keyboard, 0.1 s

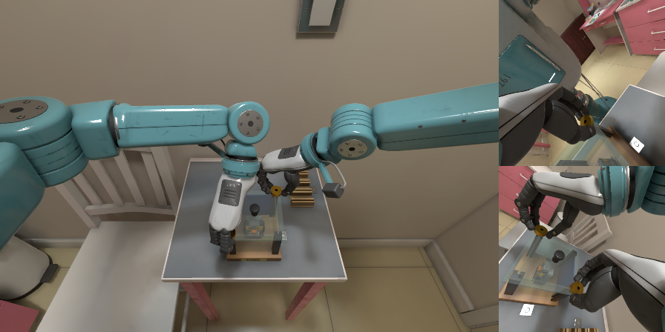R 62 424 308, 0 100 0, -91 0 42, 21, tips 13 27 124, 24 62 125, 6 63 125. L -41 424 204, 1 100 0, 21 0 98, 22, tips 17 -27 125, 24 -64 125, 6 -64 125. Base. Head 0 48. Camera 556, 0 74 67, 100 0 0

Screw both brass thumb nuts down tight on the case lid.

R> q5 z3 thumb 0 -1 0 index 0 1 0 middle 0 2 0 L> q10 z2 index 0 -1 0 middle 0 -1 0
